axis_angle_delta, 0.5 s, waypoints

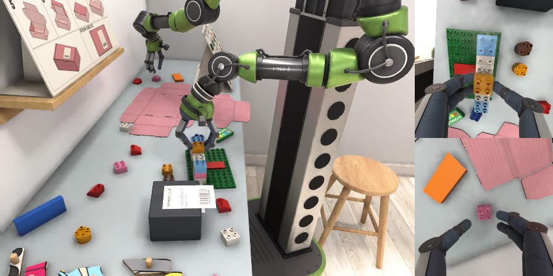R 287 -683 815, 0 0 -100, 71 70 0, 44, tips 0 -31 145, 12 30 146, -12 30 146. L 310 94 832, -3 0 -100, 97 -22 -3, 27, tips 0 21 144, 12 -23 146, -12 -22 146. Base. Camera 534 789 1281, -29 -81 -50, -95 32 3

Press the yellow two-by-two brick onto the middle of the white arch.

right position: 0.1 0.2 -4.3; gripper: 4.4; thumb: 0.0 0.0 0.0; index: 0.0 -0.1 0.0; middle: 0.0 0.0 0.0
left position: -0.1 0.0 -0.2; gripper: 3.5; thumb: 0.0 0.4 0.0; index: 0.0 -0.5 0.0; middle: 0.0 -0.5 0.0
base: 0.0 0.0 0.0
